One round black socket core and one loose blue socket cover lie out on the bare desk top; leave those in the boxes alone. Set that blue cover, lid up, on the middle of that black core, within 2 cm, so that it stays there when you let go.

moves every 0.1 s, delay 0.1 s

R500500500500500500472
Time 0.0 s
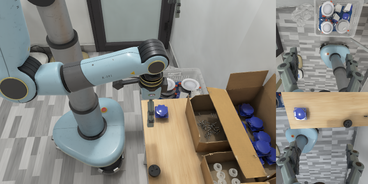C552 R511646347500600500507500400104e432595335 L548646492500600500507500400104e468590487

R503506506500500499500
R509515516500501496500
R516526526500502493500
R519533532500502489500
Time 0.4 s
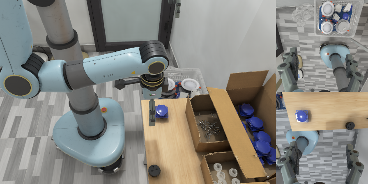C552 R513650351503600500506500400104e433596339 L548646492500600500507500400104e468590487

R521539535500503486500
R521541534501503484500 L499499500
R521542532501503484500
R519542531501503485500
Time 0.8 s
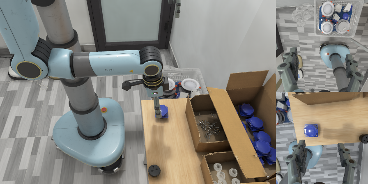C552 R522666364520598500502500400076e432599357 L548646492500600500507500400104e468590487

R516539527500502489500
R512533520500501492500
R507521511
R502509504
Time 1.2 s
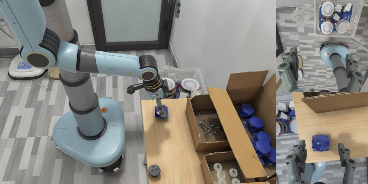C552 R528681374533594500500500400076e434600367 L548646492500600500507500400104e468590487

hold
hold
R500500500 L500500500
R500503500
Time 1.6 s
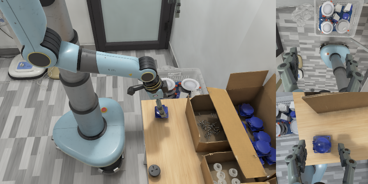C552 R528681374534594500500500400076e435600368 L547646492500600500507500400104e468590487

R499512500
R498522500
R498525501
R498523501
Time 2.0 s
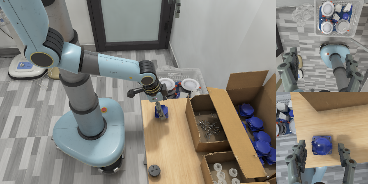C552 R528688374534594500500500400076e436600368 L548646492500600500507500400104e468590487

R498517500
R498511499
R499505499
hold
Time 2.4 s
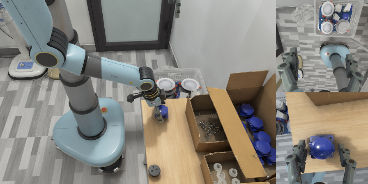C552 R527694374534594500500500400076e440600368 L548646492500600500507500400104e468590487

hold
R500499500500500500470
hold
hold
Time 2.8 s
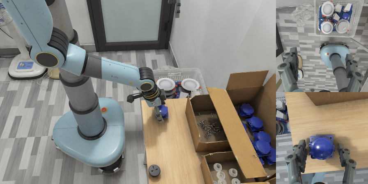C552 R527694374534594500500500400071e440600368 L548646492500600500507500400104e468590487

hold
hold
hold
hold
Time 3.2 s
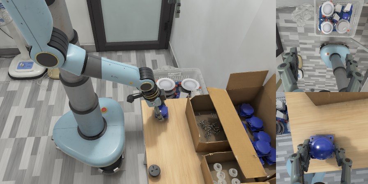C552 R527694374534594500500500400055e440600368 L548646492500600500507500400104e468590487

R500493498
R499484495
R497477483
R494476467
R493480453
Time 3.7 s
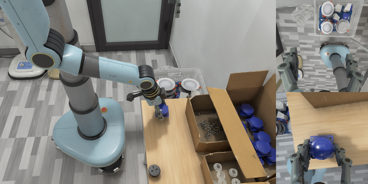C552 R527689372534594500500500400055e436600366 L548646492500600500507500400104e468590487

R491486445
R491492442
R492494441
R491496441
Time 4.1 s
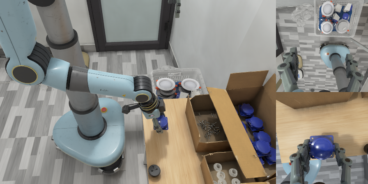C552 R524683351534594500500500400055e431598349 L548646492500600500507500400104e468590487

R490497441
R489499443
R491499446
R493501455
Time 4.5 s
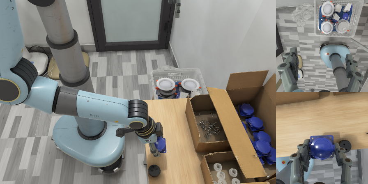C552 R520682328534594500500500400055e429593331 L548646492500600500507500400104e468590487

R494502465
R496502479
R498500490
hold
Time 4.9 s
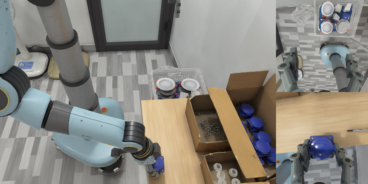C552 R517682313534594500500500400055e429589322 L548646492500600500507500400104e468590487

hold
R500500501
R500505499
R501510498
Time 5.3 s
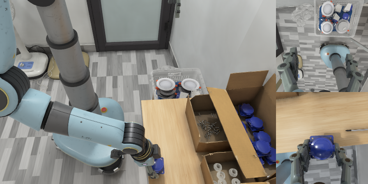C552 R517683313534594500500500400055e429588322 L548646492500600500507500400104e468590487

R501511498
R500509499
R500506499
R499505500
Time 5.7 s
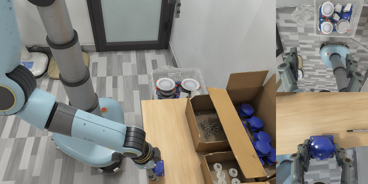C552 R517687312534594500500500400055e432590323 L548646492500600500507500400104e468590487

R500502500
hold
hold
R500500500500500500500
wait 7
R500500500500500500520
hold
hold
hold
hold
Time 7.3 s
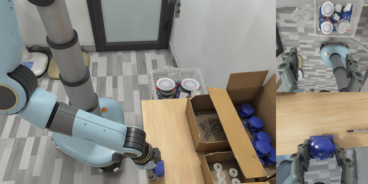C552 R518687312534594500500500400055e432590324 L548646492500600500507500400104e468590487

hold
hold
hold
R499497500
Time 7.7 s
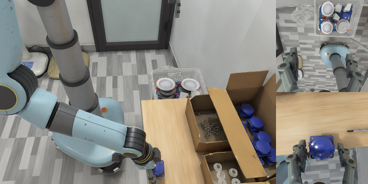C552 R518687312534594500500500400076e432590324 L548646492500600500507500400104e468590487

R496487499
R491474498
R484460498
R480454499
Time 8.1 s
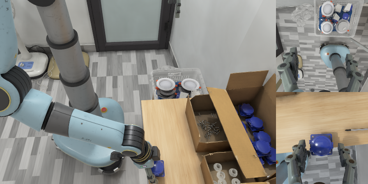C552 R516682312534594500500500400076e429588321 L548646492500600500507500400104e468590487

R479458500
R483469501
R490484501501500500500
R496494500
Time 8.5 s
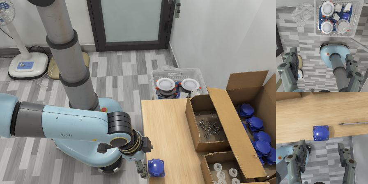C552 R508666312534594499500499400076e418577308 L547646492500600500507500400104e468590487

hold
hold
hold
hold
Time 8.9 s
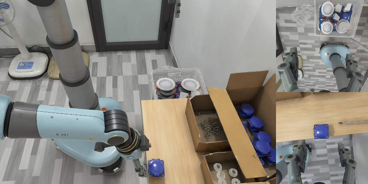C552 R507665312534594500500500400076e417575307 L548646492500600500507500400104e468590487

hold
hold
hold
hold
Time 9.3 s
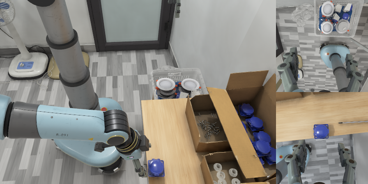C552 R507665312534594500500500400076e417575307 L548646492500600500507500400104e468590487

hold
hold
hold
hold
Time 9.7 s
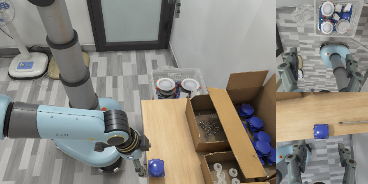C552 R507665312534594500500500400076e417575307 L548646492500600500507500400104e468590487

done
